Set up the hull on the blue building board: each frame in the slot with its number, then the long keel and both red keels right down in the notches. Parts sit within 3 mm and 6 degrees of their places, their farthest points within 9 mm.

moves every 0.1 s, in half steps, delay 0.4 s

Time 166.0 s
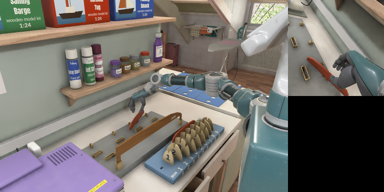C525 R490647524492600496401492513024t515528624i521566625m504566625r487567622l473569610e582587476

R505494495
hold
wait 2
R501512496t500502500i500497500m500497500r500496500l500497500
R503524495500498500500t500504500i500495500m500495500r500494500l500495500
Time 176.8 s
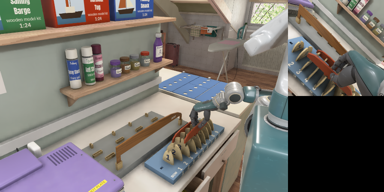C525 R562630464487599505412487546010t517534623i522561626m504557625r487553622l472563609e669590432

R498502499497508495500t499502500i499497500m500498500r501496500l500498500
R496500499491514490500t499505500i499496500m500496500r501494500l500496500e486500526
R494500500491518488500i500495500m500496500r500494499l500496500
R494500500493516487500t500504500i500495500m500495500r500494499l500495500
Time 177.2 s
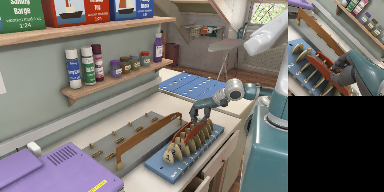C525 R562629464487599504412487546012t516534624i522560625m504560625r487560622l473562609e669590432

R495500497496510491500t500504500i500495500m500495500l500496500
Rt500504500i500495500m500495500l500495500
R500500498t500502500i500499500m501500500
Rt501507498i500495498m501498499
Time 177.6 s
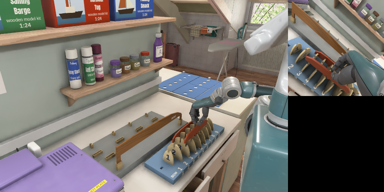C525 R561629464495600499417496556002t515538624i521555625m504555625r487553621l472558609e665589438

Rt502515494i499491496m500496498
Rt503523490i499486495m500493497
Rt502513495i499491497m500497499
Rt501503499i499496498m500500501
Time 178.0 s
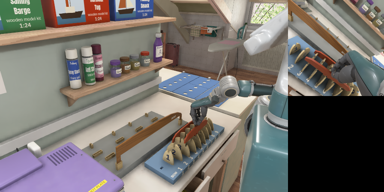C525 R561629464497600499418498558000t515541624i521552626m504552625r488551621l472553609e665589440

Rt501500500i499498499
Rt500501499
hold
hold
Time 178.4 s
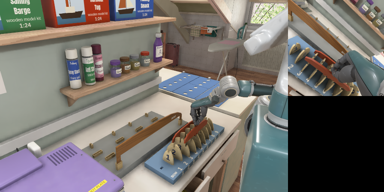C525 R561629464497600499418498558000t515544623i522552626m504550625r488551621l472553609e665589440

hold
hold
Rt501503499i499497499
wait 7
R499500496
hold
hold
R500500498
hold
hold
hold
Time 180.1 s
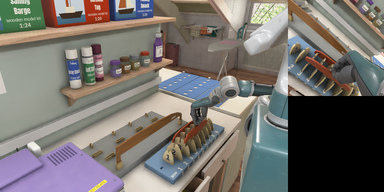C525 R562629464497600499418498558000t514542623i521551626m504550625r488551621l472553609e665589440

hold
hold
R499500496498500499500
hold
R498500499500500500500
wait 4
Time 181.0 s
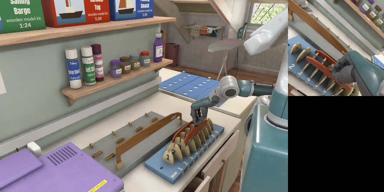C525 R562629464497600498418499558000t514542623i521551626m504550625r488551621l472553609e665588440

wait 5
Ri500498499
hold
hold
hold
hold
Re501488498
R500500498e503478495
Re503472495
Re503472495
R500502498e503470495
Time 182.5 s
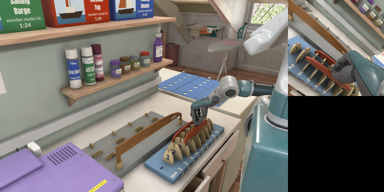C525 R561629464497600498418499558000t515542623i522552625m504550625r488551621l472553609e665588440

Re501462498
Re501462498
Re500462500
Re498464500
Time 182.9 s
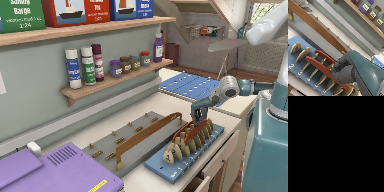C525 R562629464497600498418499558000t515542623i522552625m504550625r488551621l472553609e665582439

Re499462502
R498498499e497462503
Re497462505
Ri499497499e497464505
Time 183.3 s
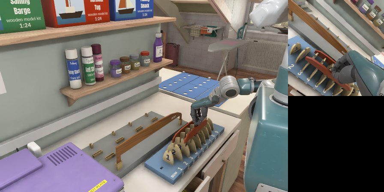C525 R562630464497600498418499558000t515542623i522552625m504550625r488551621l472553609e665574440

Re497466503
Re497468503
Ri500497499e497472505
R500498498
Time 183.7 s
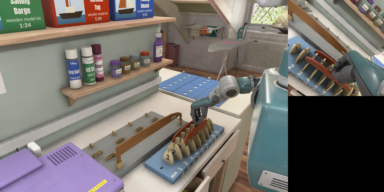C525 R562629464497600498418499558000t515542623i521552625m504550625r488551621l472553609e664566441

Re500490500
hold
hold
hold
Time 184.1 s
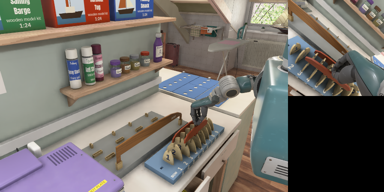C525 R562629464497600498418499558000t515542623i521552625m504550625r488551621l472553609e663561442

hold
hold
R499502496
R499504494
R499506494
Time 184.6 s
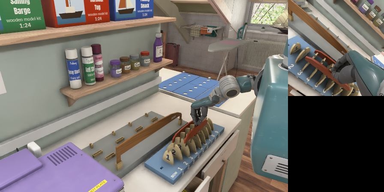C525 R562629464497600498418499558000t515542623i521552625m504550625r488551621l472553609e663560442

R499510494
R499512496500502500500
R501514498
R501518498
R500520498t501512496i499493498m500501501e497498505
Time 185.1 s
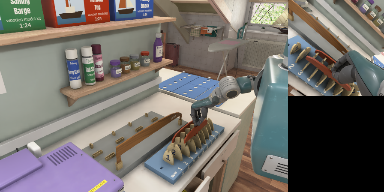C525 R562630463497600498418499557000t515542623i521552625m504548624r488551621l472553609e663560442

R500518500t501508498i499495498m500502501r500496500l500496500e496488509
R500518498e494490510
R500518498t501508498e492492510
R501518498e494490510
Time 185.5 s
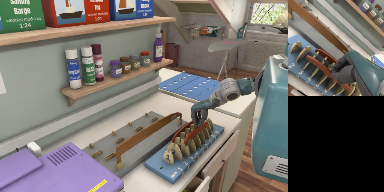C525 R562632463497600498419498558000t515542624i521551626m504547623r488551621l472553609e662561442

R504518499t501506498e492488510
R503520497e494494508
R504520499e494494508
R504522499e496492509
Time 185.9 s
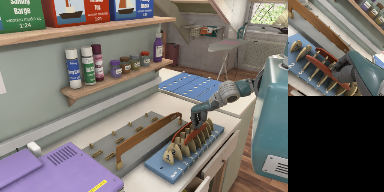C525 R562635463497600498419498558000t515543624i521552626m504548623r488547621l472549609e661558444

R506522499t501507498r500504500l500504500e492492510
R505520497t501508497i499493498e490492511
R505522497t501509497m500500501e496496507
Rt501510496i499492497e495500505
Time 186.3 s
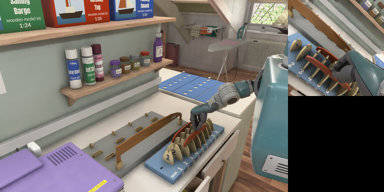C525 R562637463496600498418498558000t515543624i521552626m504548623r488547621l472549609e660557446

R508522498t501508497i500493497r500496500l500496500
hold
Rt501509497
Rt501510496i499492497
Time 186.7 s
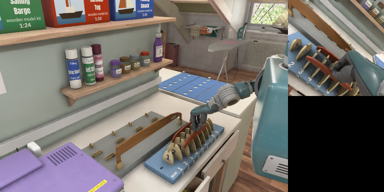C525 R561638463496600499418497558000t515543624i521552626m504549622r488551621l472553609e659555448

R509522502t502512496m500499501e497496505
R509522504e494492508
R509522504t502514495i499490496r500498499e495496505
Re499500502
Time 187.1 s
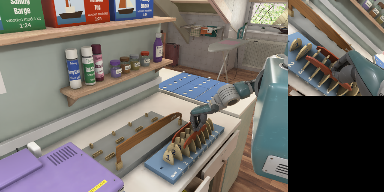C525 R561638463496600499418497557000t515543623i522552626m504548622r488548621l472548609e659555448

Rt502516494i498489496m500498501
Rt502517493
R507522502i498489495l500501500
R507510502t501511495i499494497m500503501r500502500l499504501
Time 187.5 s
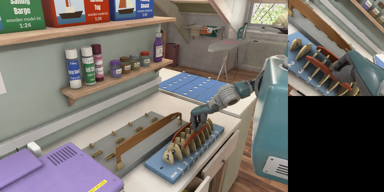C525 R562638464496600499418497557000t515544624i522551626m504548622r487548622l472548609e658554448

R507496502t501496499i500507500m500511502r500509501l499512501
R505488503t500485501i500513500m500512502r500515501l500517500
R500480498t500483502i500512500m500515502r500517501l501513500
R499476494r500511500
R499470494l501504500
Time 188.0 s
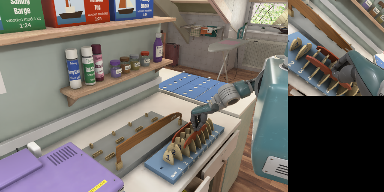C525 R563637464497600498418499558000t515544623i521554626m504551623r487550622l471554610e659553448

R499448496t500498500i500501500
R500424498
R495420497
R489434497500498500500e507490488
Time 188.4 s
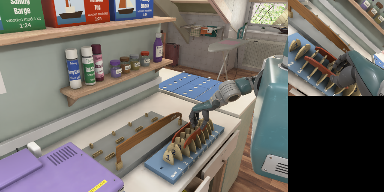C525 R563632464497600498419499558023t515528625i521566626m504566625r487567622l472567610e660551446

R463460499500496500500
R434484500500496500500
R407498501498494500500
R393502500498494500500
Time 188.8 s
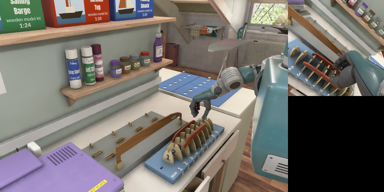C525 R562617464497600498418499558024t515527625i521566626m504566625r487567622l473569610e663547443

R386502498499492502500
R387500496499492502500
R390502497499494502500
R394506496499494502500
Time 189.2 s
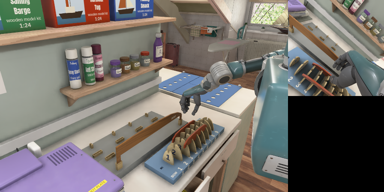C525 R545615464497600497416499555024t515527625i521566626m504566625r487567622l473569610e648549459

R406522497500494502500
R425536496500494502500e418500527
R458536496e450500513
R483524498
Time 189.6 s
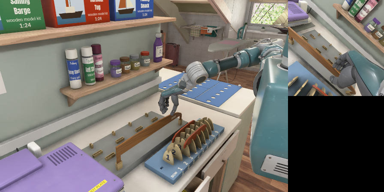C525 R521616464496600495413499550024t515527625i521566626m504566625r487567622l473569610e624550472

R500514498
hold
hold
hold
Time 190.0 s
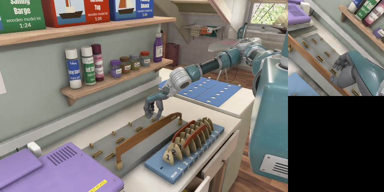C525 R510623464496600495412498548024t515527625i521566626m504566625r487567622l473569610e611550476

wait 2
R503498495
hold
R503498495
hold
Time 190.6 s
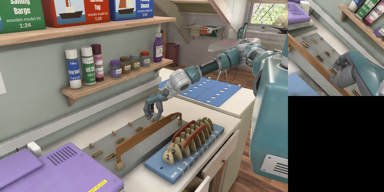C525 R510623464495600495412498548024t515527625i521566626m504566625r487567622l473569610e611551476

hold
R500512494t500503500i500497500m500498500r501496499l500497500
R502526491t500506500i500494500m500495500r501494499l500494500
R502534491t500506500i500494500r500494500
R500534494t500505500i500494500m500495500r500496500l500494500
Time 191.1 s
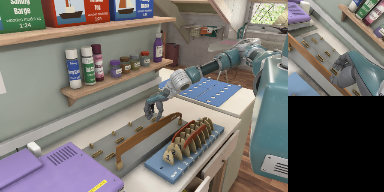C525 R510623464495600495412498548024t515527625i521566626m504566625r487567622l473569610e611551476

R501524496t500505500i500494500m500495500r500495500l500494500
R501514498t500505500i500493500m500495500r500495500l500494500
Rt500505500i500493500m500495500r500495500l500494499
Rt500500499i500498499m500495500r500495500l500495499
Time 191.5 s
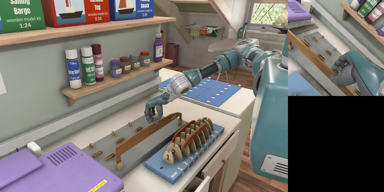C525 R510629463495600495412498548013t515533625i521560626m504562625r488561622l472563610e609552476

Rt500500499m500495500r500495500
Rt500508498i499492498m500499500r500493500l500495500
Rt501518495i499488497m500499498
Rt502526490i499483494m500497497
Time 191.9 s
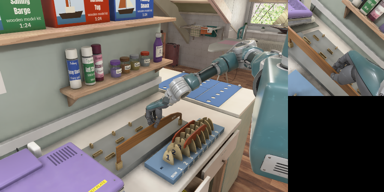C525 R510631463495600495412498548005t515536625i521556627m504555625r488555622l472555609e608553476

Rt502526489i498481492m500496497
Rr501496498
Rl499504500
Ri503489497
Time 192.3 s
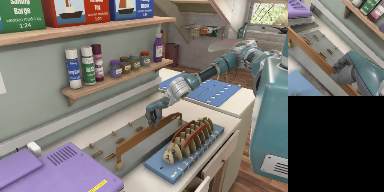C525 R510631463495600495412498548002t516537625i522555627m504553624r487548622l472550609e608553476

Rl500504500
Rt501524490l500505500
Rt500524490i501489496m501496498l500505500
Rl500505500
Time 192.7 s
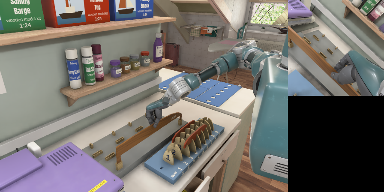C525 R510631463495600495412498548000t516538624i516554626m504552624r488548622l471551609e608553476

hold
hold
hold
hold
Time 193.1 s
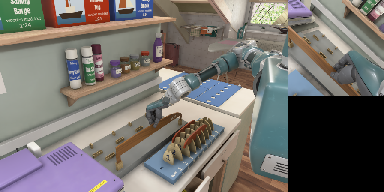C525 R510631463495600495412498548000t517539624i520555627m504553624r488548622l471557609e609553476

R501488496
R501470496
R501438498
R501416498500498500500
R503412497500492500500
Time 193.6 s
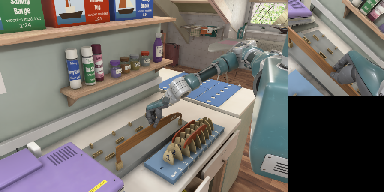C525 R510631463495600495412498548000t517538625i520555627m504552624r488548622l471559609e609553476

R508428498498486500500
R513456501498476500500
R517482502498468500500
R519496501499462502500
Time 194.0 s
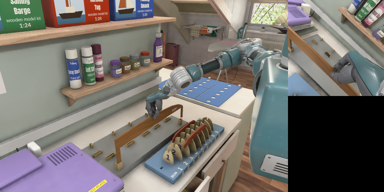C525 R511616463495600495411498546000t517538625i520555627m504552624r488548622l471559609e613550475

R521498501499460502500
R521498501499460502500
R520498499499460502500
R520498499499460502500
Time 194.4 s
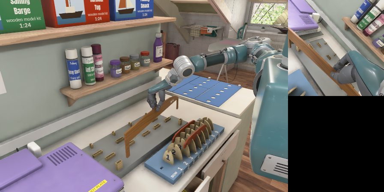C525 R514610464496600493403498526000t517538625i520555627m504552624r488548622l471559609e620549473

R520498499498460500500
R520498499498460500500
R521498501499460502500
R521498501499460502500
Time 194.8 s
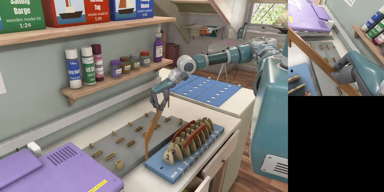C525 R518610465497600491400497497000t517538625i520555627m504552624r488548622l471559609e624549472

R520498499498460500500
R518498499498458500500
R518498499499458502500
R520498499499460502500
